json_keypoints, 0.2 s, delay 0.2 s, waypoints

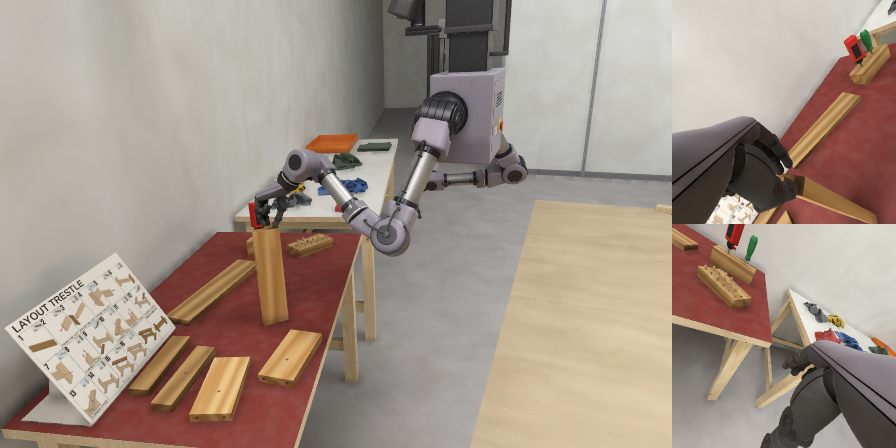R 310 -380 123, 0 0 -100, 97 -26 0, 96, tips 15 -12 123, 26 105 124, 5 106 125, -16 106 122, -40 102 103. L 499 390 335, 9 13 -99, -99 5 -9, 17, tips 15 -31 124, 22 -63 125, 5 -63 125, -11 -40 66, -27 -38 59. Base. Camera -263 1494 801, 42 -84 -34, -90 -42 -6
{"right": {"points": [309.6, -379.4, 242.7, 253.7, -364.8, 122.6, 365.6, -395.1, 122.7], "thumb": [15.0, -12.1, 123.1], "index": [25.9, 105.4, 124.4], "middle": [5.0, 106.3, 125.3], "ring": [-16.1, 106.2, 121.7], "little": [-39.7, 102.0, 103.2]}, "left": {"points": [487.5, 373.6, 453.1, 480.7, 390.7, 333.2, 517.0, 388.9, 336.4], "thumb": [14.5, -31.2, 124.4], "index": [21.9, -62.6, 124.8], "middle": [5.0, -62.8, 125.1], "ring": [-11.3, -39.9, 66.3], "little": [-27.1, -37.7, 59.5]}, "base": [0.0, 0.0, 0.000]}

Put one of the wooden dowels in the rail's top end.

{"right": {"points": [310.1, -379.8, 242.4, 254.1, -365.2, 122.4, 366.1, -395.5, 122.5]}, "left": {"points": [486.3, 372.7, 454.7, 478.9, 389.7, 334.7, 516.4, 387.8, 338.0], "thumb": [14.2, -30.4, 124.9], "index": [21.9, -62.6, 125.0], "middle": [5.0, -62.6, 125.4], "ring": [-11.5, -39.9, 66.4], "little": [-27.4, -37.9, 58.9]}, "base": [0.2, 0.2, -0.001]}
